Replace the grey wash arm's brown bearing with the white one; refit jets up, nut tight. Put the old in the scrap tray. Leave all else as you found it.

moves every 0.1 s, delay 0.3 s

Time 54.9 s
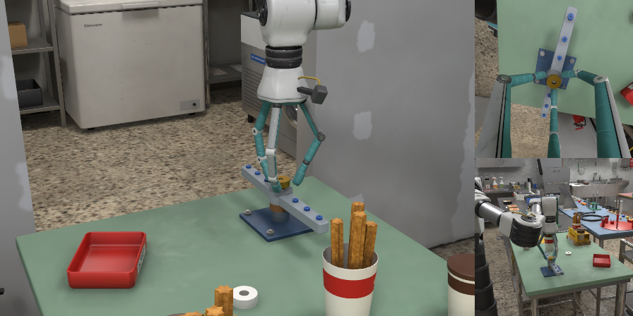C521 R518610511500600500400500495040t500474699i523513699m477513700e524544601

R502499499500550500500
R502499500500526500500
hold
hold
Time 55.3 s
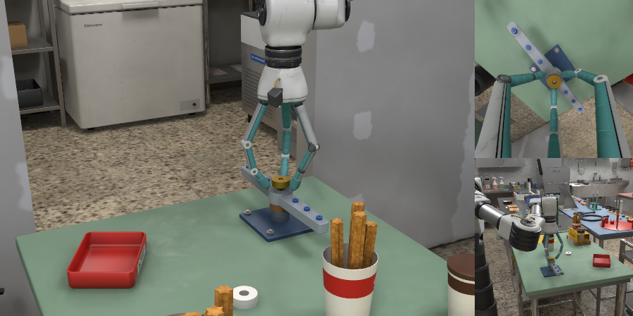C521 R518610511500600500433500574040t500474699i523513699m477513700e524548601

hold
Rt500502500i498500500m503499500
R501499499500499500500t500504500i496498500m504497500
R501499499500498500500t500504500m504497500
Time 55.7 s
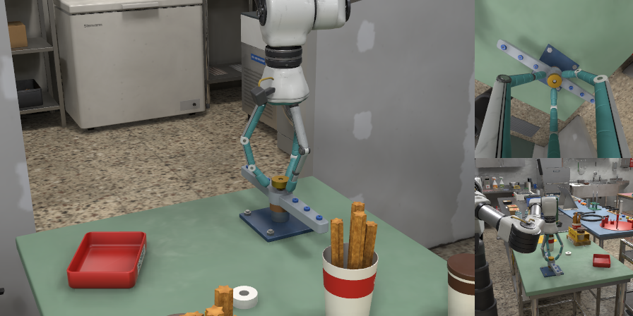C521 R518610511500600500452500588040t500474699i523513699m477513700e525549601

R501499499500497500500t500504500i497498500m504497500
R501499499500495500500t500504500i497498500m505498500
R502499499500490500500t500504500i496498500m505498500
R502499499500479500500t500501500i499500500m502499499e499492502
R501499499500466500500t500504498i494496498m508496497
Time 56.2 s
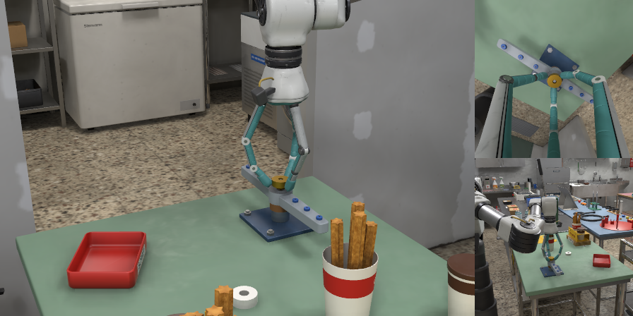C521 R518610511500600500450500587030t500479699i519511699m482510700e525549601

R501498499500450500500t500508497i489492496m513494495
R501498499500437500500t500509497i487491495m515493495
R501498499500429500500m516494495
R501498498500426500500
